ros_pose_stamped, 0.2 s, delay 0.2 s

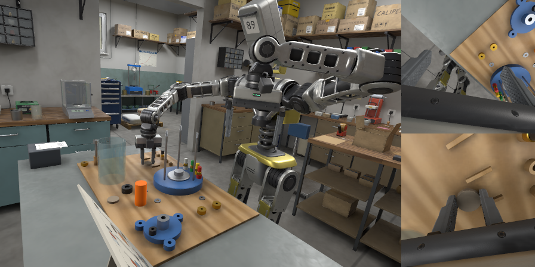R 519 -177 882, 0 0 -100, -100 8 0, 36. L 400 350 1152, 0 0 -100, 71 -71 0, 110. Base. Camera 793 789 1301, -47 -84 -26, -88 46 9
right_pose: {position: {x: 0.5193, y: -0.1767, z: 0.8821}, orientation: {x: -0.678, y: 0.735, z: -0.001, w: 0.000}}
right_gripper: {position: 0.0355}
left_pose: {position: {x: 0.4003, y: 0.3504, z: 1.1517}, orientation: {x: 0.924, y: 0.382, z: -0.001, w: 0.001}}
left_gripper: {position: 0.1100}
base: {forward: 0.0000, left: 0.0000, turn_left: 0.000}

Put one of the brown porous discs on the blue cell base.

right_pose: {position: {x: 0.5123, y: -0.1554, z: 0.9277}, orientation: {x: -0.749, y: 0.663, z: -0.001, w: 0.003}}
right_gripper: {position: 0.0007}
left_pose: {position: {x: 0.4002, y: 0.3505, z: 1.1517}, orientation: {x: 0.924, y: 0.382, z: -0.001, w: 0.002}}
base: {forward: 0.0000, left: -0.0001, turn_left: 0.000}
